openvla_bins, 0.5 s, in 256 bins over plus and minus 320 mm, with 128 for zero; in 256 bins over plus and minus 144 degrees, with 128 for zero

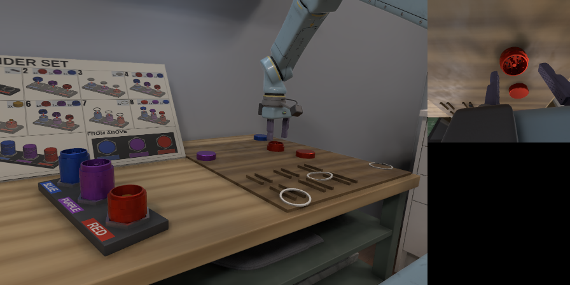R 170 -19 824, -3 98 21, 75 -12 65, 62. Base. Camera 206, 2 -98 -21

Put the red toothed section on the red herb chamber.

128 137 130 128 128 128 221 128 128 128
